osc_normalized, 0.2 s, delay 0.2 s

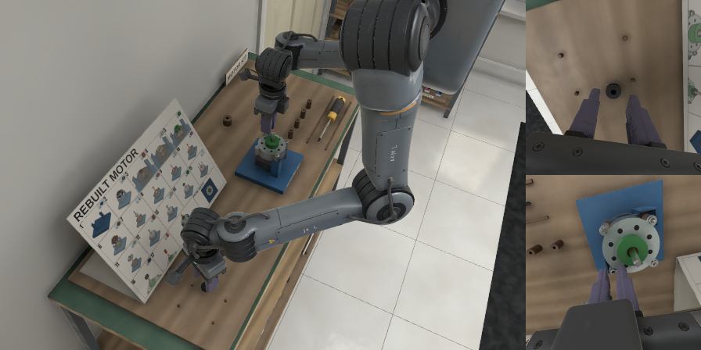R 308 -30 139, 0 1 -100, 1 100 1, 13. L 252 408 58, 0 0 -100, 91 -41 0, 37. Base. Camera -37 849 1087, 23 -59 -78, -90 -44 6

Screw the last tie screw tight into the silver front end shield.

[0.000, -0.002, -0.030, 0.007, -0.010, 0.594, 0.73, 0.000, 0.000, 0.000, 0.000, 0.000, 0.000, 0.22, 0.000, 0.000, 0.000]
